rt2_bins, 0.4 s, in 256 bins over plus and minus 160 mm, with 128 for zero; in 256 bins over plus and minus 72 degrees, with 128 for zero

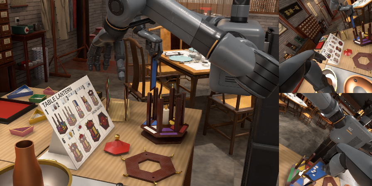R 402 -155 384, -10 1 -100, -99 11 10, 0, tips 17 40 123, 24 55 124, 6 54 124, -14 42 57. L 389 447 473, -1 1 -100, -76 65 1, 96, tips 17 13 122, 29 -105 124, 6 -107 124, -18 -107 121. Base. Camera 80 1247 712, 25 -91 -33, -96 -28 3

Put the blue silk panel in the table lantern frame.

0 128 128 121 128 128 128 255 129 127 129 128 128 128 128 128 128 128 128 128 128 128 128 128 128 128 0 128 128 128 128 128 128 128 128 128 128 128 128 128 128 128
